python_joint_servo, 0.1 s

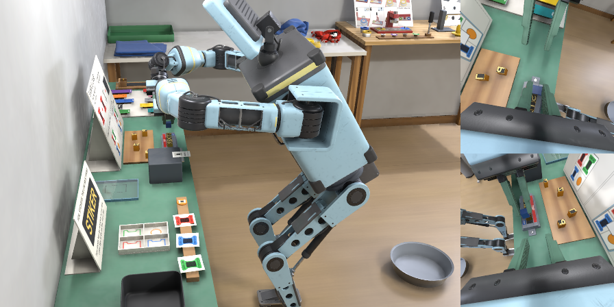R joints 98 70 -63 100 -57 74 -67, 495 -290 891, 0 71 -70, 100 0 0, 34. L joints 127 0 -97 85 -81 48 -5, 473 -197 883, 2 -57 -82, -100 -3 0, 19. Torso joints 329. Base. Camera 529 1625 1672, -14 -88 -46, -99 15 2
right.servo_j([1.704, 1.216, -1.102, 1.743, -0.993, 1.296, -1.161])
right.gripper.move(0.034)
left.servo_j([2.222, 0.001, -1.700, 1.482, -1.414, 0.846, -0.094])
left.gripper.move(0.019)
torso.move(0.329)
base.move(0.000, 0.000, 0.000)

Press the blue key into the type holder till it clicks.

left.servo_j([2.192, -0.017, -1.709, 1.457, -1.422, 0.836, -0.130])
left.gripper.move(0.000)
